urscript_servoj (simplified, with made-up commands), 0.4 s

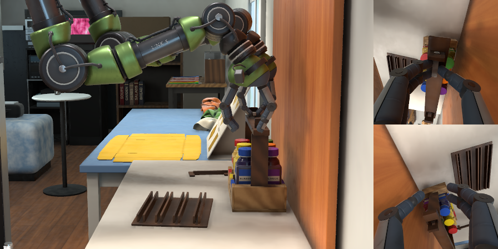R joints -7 10 102 -13 -75 -159, 580 -182 223, -1 2 -100, -97 25 1, 41, tips 0 -30 146, 12 28 147, -12 28 147. L joints -16 21 87 -8 -75 -163, 619 75 220, -10 -4 -99, 99 1 -10, 6, tips 0 11 145, 12 -13 147, -12 -13 147. Torso joints 773. Base. Camera 475 -1487 425, -2 99 -15, 100 2 0
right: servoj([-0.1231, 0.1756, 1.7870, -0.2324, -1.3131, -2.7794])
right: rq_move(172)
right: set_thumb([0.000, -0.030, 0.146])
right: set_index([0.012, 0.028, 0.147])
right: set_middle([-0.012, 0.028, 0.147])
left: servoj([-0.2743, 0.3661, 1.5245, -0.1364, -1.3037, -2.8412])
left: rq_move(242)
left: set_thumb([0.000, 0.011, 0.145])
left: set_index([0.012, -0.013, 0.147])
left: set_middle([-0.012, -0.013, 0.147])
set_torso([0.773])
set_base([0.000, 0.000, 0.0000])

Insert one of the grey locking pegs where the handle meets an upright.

right: set_thumb([0.000, -0.029, 0.145])
right: set_index([0.012, 0.028, 0.146])
right: set_middle([-0.012, 0.028, 0.146])
left: servoj([-0.2739, 0.3670, 1.5230, -0.1370, -1.3046, -2.8415])
left: rq_move(225)
left: set_thumb([0.000, 0.015, 0.145])
left: set_index([0.012, -0.015, 0.146])
left: set_middle([-0.012, -0.016, 0.146])
set_base([0.000, 0.000, -0.0003])
